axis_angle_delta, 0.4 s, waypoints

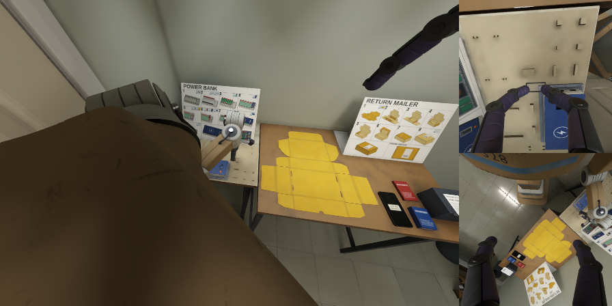R 279 58 600, 0 0 -100, 0 100 0, 126, tips 0 -74 146, 0 74 147. L 301 453 56, 0 1 -100, -63 -77 -1, 19, tips 0 17 146, 0 -18 147. Base. Head 60 52. Camera 53 68 683, 30 53 -80, 87 -50 0

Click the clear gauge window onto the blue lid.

right position: -0.2 0.0 0.0; rotation: 0.30 -0.95 -0.10 0.1; index: 0.0 0.0 0.0
left position: -7.4 -0.8 -0.1; rotation: -0.24 0.29 0.93 0.5; gripper: 0.4; thumb: 0.0 -0.2 -0.1; index: 0.0 0.2 -0.1
base: 0.0 0.0 0.0
